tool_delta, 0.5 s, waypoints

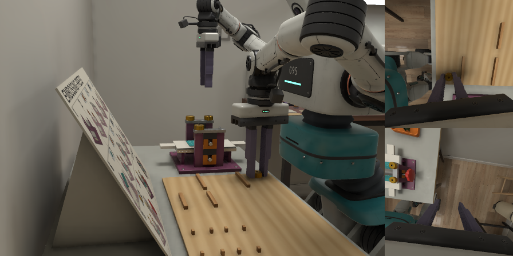R 49 129 1331, 1 100 0, -19 0 98, 60. L 162 298 896, 0 100 0, -93 0 -36, 24. Base. Camera 1122, 0 21 98, 100 -2 0

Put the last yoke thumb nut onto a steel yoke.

R500500500500500500500 L490506435500499451477 B500500500
